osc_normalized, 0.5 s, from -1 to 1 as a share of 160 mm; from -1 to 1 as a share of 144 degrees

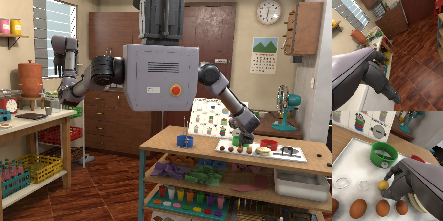R 459 -654 813, 9 15 -98, 62 -78 -7, 14, tips 15 26 125, 22 67 126, 5 44 74, -11 40 66, -27 38 60. L 592 425 1214, 0 0 -100, -100 0 0, 96, tips 15 12 123, 26 -105 124, 5 -106 125, -16 -106 122, -40 -102 103. Base. Camera -1214 258 1357, 96 -23 -18, -23 -97 4

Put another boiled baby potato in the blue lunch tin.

[0.054, 0.111, 0.228, 0.000, 0.000, -0.005, 1.00, 0.002, 0.027, -0.007, -0.004, -0.030, -0.004, 0.000, 0.000, -0.036, 0.000, 0.000, -0.029, 0.000, 0.000, -0.024, 0.000, 0.000, 0.000, 0.000, 0.000, 0.000, -1.00, 0.000, 0.000, 0.000, 0.000, 0.000, 0.000, 0.000, 0.000, 0.000, 0.000, 0.000, 0.000, 0.000, 0.000, 0.000, 0.000, 0.000, 0.000]
